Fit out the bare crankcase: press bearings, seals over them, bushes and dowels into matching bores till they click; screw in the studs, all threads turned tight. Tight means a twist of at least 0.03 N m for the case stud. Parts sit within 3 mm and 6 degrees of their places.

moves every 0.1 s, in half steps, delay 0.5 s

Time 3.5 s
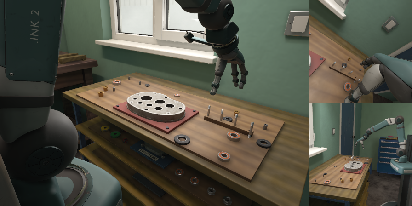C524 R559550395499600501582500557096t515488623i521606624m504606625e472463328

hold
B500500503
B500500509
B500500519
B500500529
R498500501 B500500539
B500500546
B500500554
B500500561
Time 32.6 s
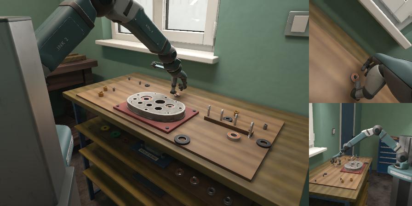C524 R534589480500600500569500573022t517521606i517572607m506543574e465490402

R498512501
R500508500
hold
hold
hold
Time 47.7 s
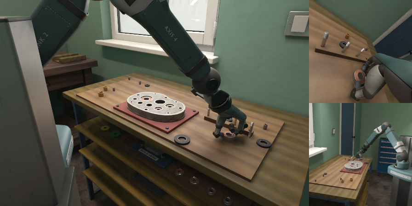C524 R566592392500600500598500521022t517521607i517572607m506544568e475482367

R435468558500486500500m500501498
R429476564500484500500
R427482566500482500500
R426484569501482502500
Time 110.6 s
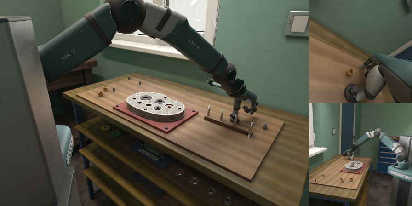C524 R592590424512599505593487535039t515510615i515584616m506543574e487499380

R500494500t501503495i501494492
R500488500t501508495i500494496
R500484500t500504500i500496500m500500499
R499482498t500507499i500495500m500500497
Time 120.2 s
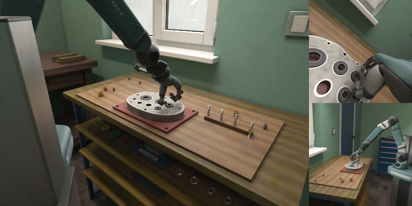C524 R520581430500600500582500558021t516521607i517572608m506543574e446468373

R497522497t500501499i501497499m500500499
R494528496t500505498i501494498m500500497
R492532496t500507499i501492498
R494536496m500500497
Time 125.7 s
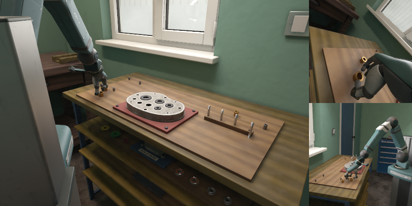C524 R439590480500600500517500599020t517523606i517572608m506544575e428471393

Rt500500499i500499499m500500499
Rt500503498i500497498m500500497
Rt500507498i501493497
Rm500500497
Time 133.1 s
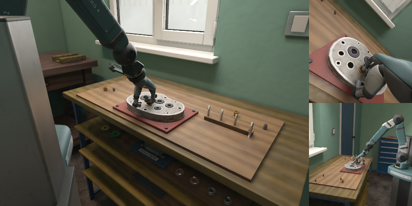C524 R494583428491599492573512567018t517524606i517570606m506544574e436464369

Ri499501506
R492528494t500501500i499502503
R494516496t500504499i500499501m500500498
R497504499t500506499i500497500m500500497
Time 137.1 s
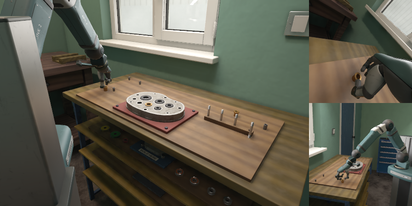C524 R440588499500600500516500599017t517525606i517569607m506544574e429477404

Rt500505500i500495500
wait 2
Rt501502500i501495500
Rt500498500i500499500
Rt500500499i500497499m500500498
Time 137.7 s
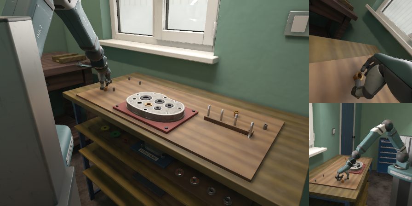C524 R440590499500600500516500599017t517525606i517569607m506544574e429478405

Rt500503498i500496498m500500497
Ri501496498
Rt501506498i501494498m500500497
Rm500500497
Rm500500497
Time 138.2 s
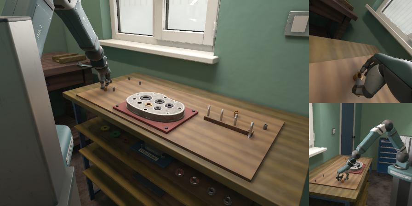C524 R440590499500600500516500599011t517528607i518564608m507544574e429478405

R500496500m500500497
R500492500
R500486500m500500497
R506480494500502500500
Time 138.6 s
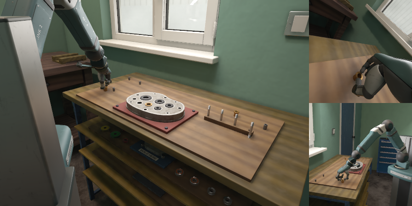C524 R440590499500600500516500599010t517528606i518564608m507544571e429478405

R515474482500504500500m500500497
R532472462500508500500
R547470440500512500500
R559472425500516500500m500501498
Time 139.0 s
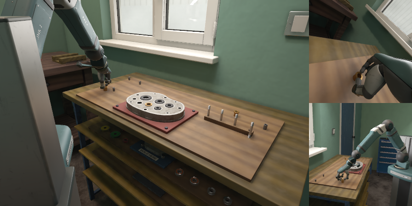C524 R440589499500600500516500599010t518529607i518564608m507544568e429478404

R566478419498518501500
R568482418498518501500
R569484418498520501500
R571484415500522500500
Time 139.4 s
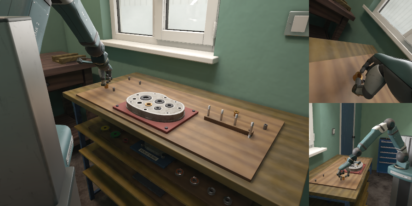C524 R444584494500600500519500598010t518529607i518564608m507544565e430474399

R571486415499522498500
R571490415497522499500
R571492415498524501500
R571494415498526501500
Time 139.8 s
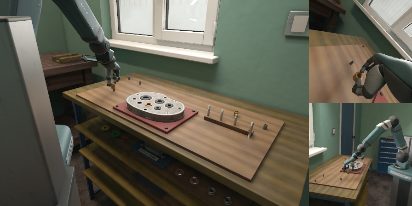C524 R457579478499600501531500595011t518529607i518564608m507545563e431468386

R569494418497526499500
R564498426499522498500
R553502438499518498500
R539506453498514501500
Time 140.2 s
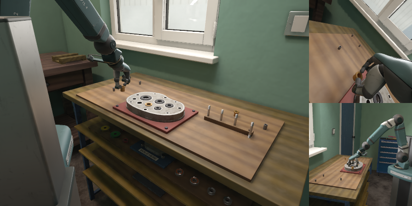C524 R471576460500600501546499589011t518529607i518564608m507545563e431465374

R526508470498510501500
R516508484
hold
hold
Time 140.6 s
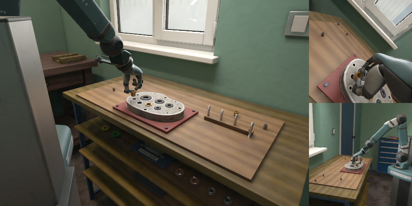C524 R484575444500600501562500579011t518529607i518564608m507545563e430463366

hold
hold
R498504501
R497508503
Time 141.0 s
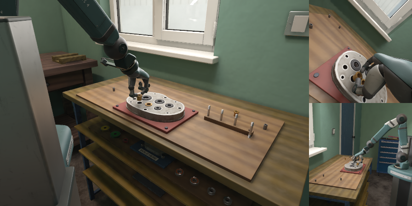C524 R490576437500600500568500574011t518529607i518564608m507545563e430463365

R497510503
R499510503
R498512501
R500516500
R500518500
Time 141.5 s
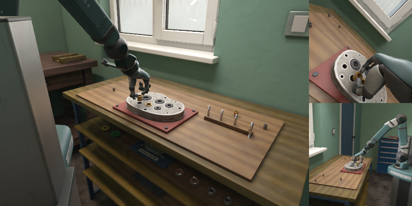C524 R490577437500600500568500574011t518529607i518564608m507545563e431463366

R498520501
R495520497t499503500
R494518496
Rt499501501
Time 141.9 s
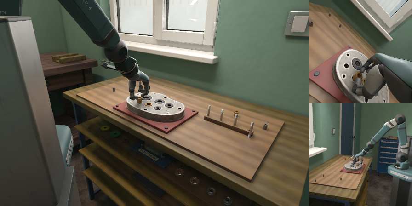C524 R490579437499600500567500574011t518529607i518564608m507545563e432463367

Ri502490496
hold
hold
R500500500500500500500
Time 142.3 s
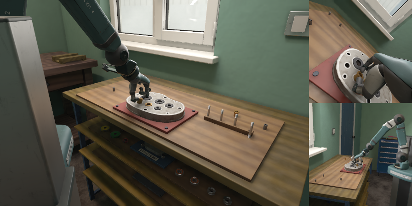C524 R490581438500600501567500574009t517531605i517566608m507545563e434464369

hold
hold
hold
R500500500
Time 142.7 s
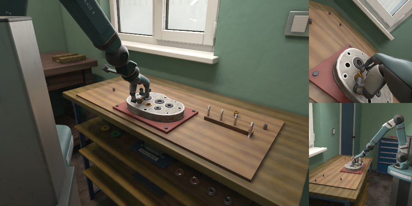C524 R490582438500600501568500574009t517531605i517566608m507545563e434464370

hold
Rt501504498
hold
hold
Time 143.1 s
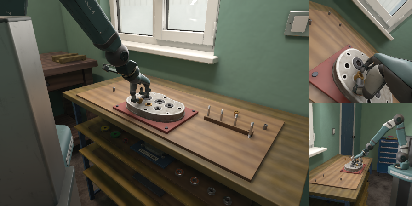C524 R491582438500600501568499574010t516529607i518564608m507545563e434464370

R500500500
hold
hold
hold
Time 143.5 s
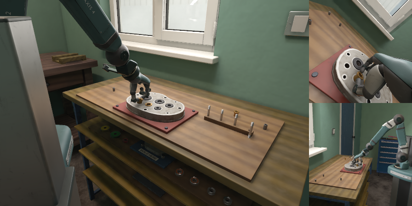C524 R491581438500600501568500574010t517529607i518564608m507545563e434464370

Rt500503499i500496498
Rt500501500i500499500
Rt500498500i500502500
Rt500496501i500504500
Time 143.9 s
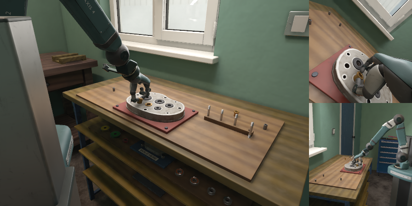C524 R491581438500600501568500574010t517529607i518564608m507545563e434464370

hold
Rt500498500m500499502
R499502498t500500499m500499506
R496506495
R491504491496498501500m500500506
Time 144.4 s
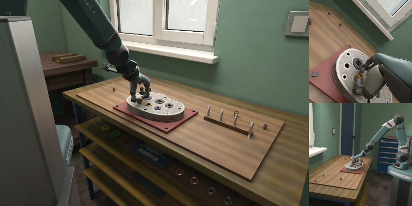C524 R491581438500600501568500574012t517528607i518565608m507545563e434464370

R487490487493498504500m500500506
R485482486489500510500
R484490482487500513500i500496499
R484500484487500511500
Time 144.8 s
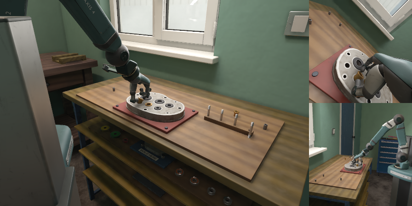C524 R491582438500600501568500574015t517525607i518568608m507544566e434464370

R491502492492500507500
R494504496495500504500
R497510499m500500501
R500514500
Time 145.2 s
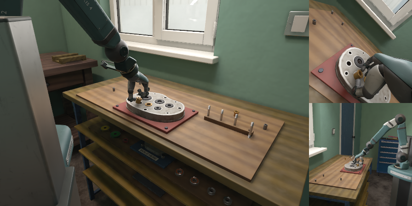C524 R488580435495600495567507574016t517526607i517569608m507544573e432463367

R499518498
R497520497
R497520497500500500500
R496522495i500501500
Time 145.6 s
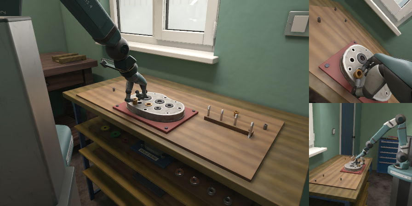C524 R486581433490599489566515574015t517526607i517567608m507544573e432463367

R494526494i500501501
R494530494
R494530494i499501503
hold
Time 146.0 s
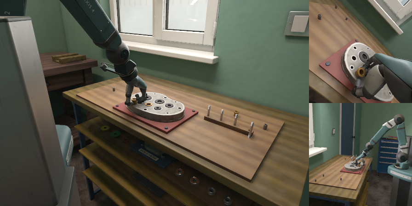C524 R486584433491599490566514574014t517526607i517567607m507544574e434464369

Rt500501499i499502502
Rt501504499i500500501m500500498
Rt500506498i500497500m500500497
R494532494m500500497
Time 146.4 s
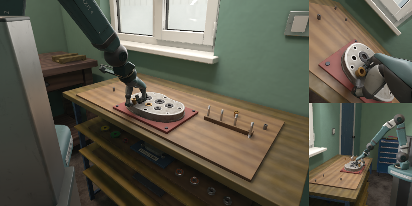C524 R486585433493599492567510574014t517526607i518567605m507544574e434464369

R493536492t500503499m500500497
R491536491t500495502i499502504m500500503
R501502502500500500500
Ri499502506
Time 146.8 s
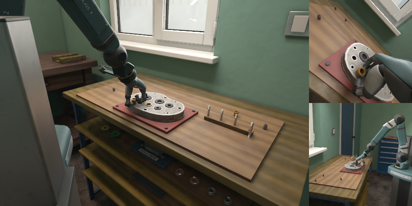C524 R486585433493600493567510574013t517528606i518567605m507544573e434464369

R503504503
Rt500499500i500501501
hold
R497510499495500504500
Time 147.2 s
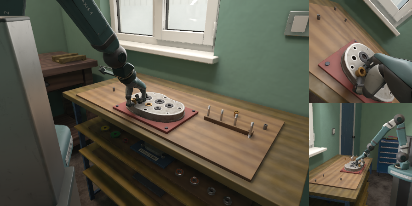C524 R486585433494600494567508574010t517530605i518567605m507544572e434464369

R494528494490500508500i500502501
R487546487487498511500
R487548485487498511500i499503503
R487548487i499501504
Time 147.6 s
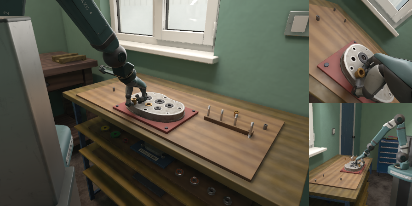C524 R486584434495600495567507574014t517526607i517567608m507544574e433464369

Ri499501505
Ri499500506
R490544489
R491530492t500499502i499500507
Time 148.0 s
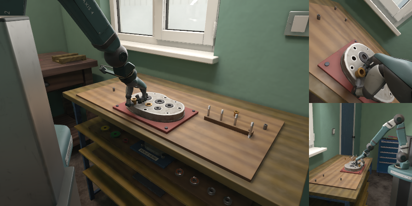C524 R486585433493600493566510574014t517526606i518568605m507544574e434464370

R494516496i499499506
R499506498490500508500i499499506
R504502499497500503500t500500499
R505496496502502499500
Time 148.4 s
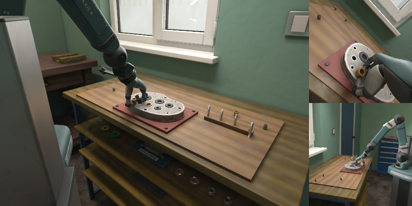C524 R486585433494600494566509574015t517526605i517568605m507544574e434464370

R504488494505502496500i500501501
R501480497508500493500i500501499
R497478499508500493500i500501497
R494480502504498494500i500501496
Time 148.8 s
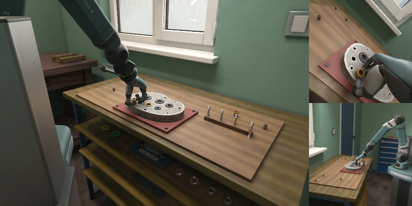C524 R486584433493599492566511574015t517525607i517567610m507544574e433464369

R494486506503496497500
R494494506
R495500504
hold
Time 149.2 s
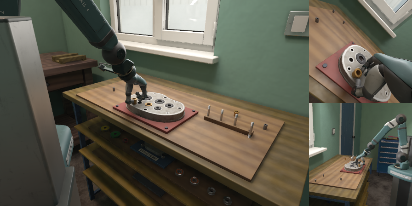C524 R486581433497600497567505574015t517526606i517567611m507544574e431463366

hold
hold
R497500505500498500500
R494500508501496497500
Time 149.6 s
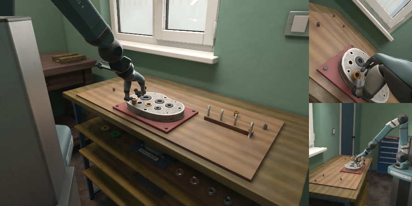C524 R485578434499600499566502575015t517526606i517568608m507544574e429463364

R496504506
R498506501502500499500
R500508500
R500506500
hold
